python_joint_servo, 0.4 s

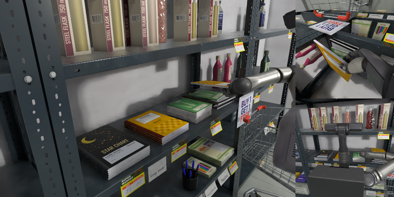R joints 136 62 60 137 49 109 105, 449 -284 143, 68 -69 24, 16 -17 -97, 5, tips 14 39 103, 17 56 105, 3 56 104, -10 55 102. Torso joints 594. Base. Camera -24 776 459, 69 -65 -32, -70 -71 -5
arm.servo_j([2.374, 1.089, 1.046, 2.384, 0.859, 1.895, 1.834])
arm.gripper.move(0.005)
arm.move_thumb(0.014, 0.039, 0.103)
arm.move_index(0.017, 0.056, 0.105)
arm.move_middle(0.003, 0.056, 0.104)
arm.move_ring(-0.010, 0.055, 0.102)
torso.move(0.594)
base.move(0.000, 0.000, 0.000)

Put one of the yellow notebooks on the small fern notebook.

arm.servo_j([2.460, 1.194, 1.137, 2.244, 1.001, 1.504, 1.383])
arm.gripper.move(0.000)
arm.move_thumb(0.017, 0.065, 0.085)
arm.move_index(0.017, 0.036, 0.098)
arm.move_middle(0.004, 0.049, 0.102)
arm.move_ring(-0.010, 0.052, 0.101)
